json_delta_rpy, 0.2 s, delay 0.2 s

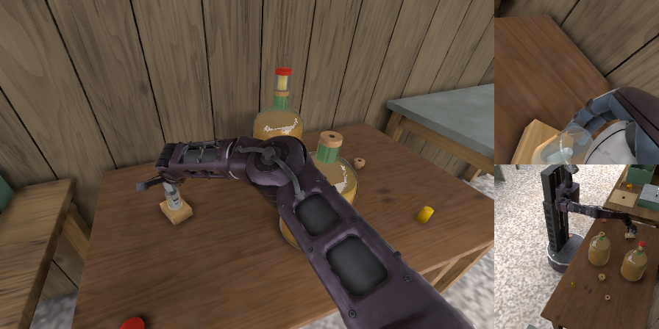R 656 71 774, 0 0 -100, 97 26 0, 34, tips 12 15 104, 20 62 105, 5 61 105, -8 34 50, -18 34 45. Base. Head -13 37. Camera 136 -21 1245, 78 -19 -60, -23 -97 0

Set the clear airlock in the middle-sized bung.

{"arm": {"position": {"x": 0.0, "y": -0.4, "z": 22.2}, "grip": 0.23, "ring": {"ring_x": 0.1, "ring_y": 1.0, "ring_z": -1.6}, "little": {"little_x": -0.2, "little_y": 1.1, "little_z": -0.6}}}
